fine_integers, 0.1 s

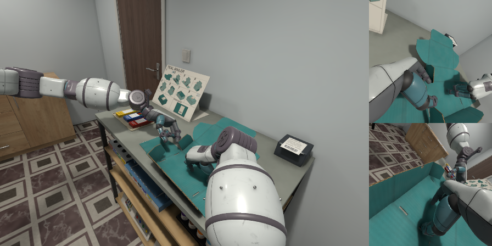R 736 -75 22, 25 6 -97, -13 99 2, 43, tips 23 13 153, 22 98 154, 8 54 93. L 750 118 72, -33 -83 -44, -92 17 36, 26, tips 22 -26 153, 22 -91 155, 8 -54 93. Base. Camera 347 -378 509, 61 63 -48, 74 -67 5
73594,-7550,2231,-1793,28836,588,4251,2283,1312,15316,2160,9775,15433,821,5430,9317,74985,11845,7158,14919,-14281,4857,2621,2178,-2596,15274,2182,-9068,15461,845,-5446,9316,0,0,0

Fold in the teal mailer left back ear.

73722,-7614,951,-1797,28935,350,2724,2601,2530,15228,2360,9275,15533,820,5432,9330,75317,8841,6265,14874,-14262,4819,2622,2204,-2600,15274,2188,-9041,15466,841,-5452,9331,-6,12,-1
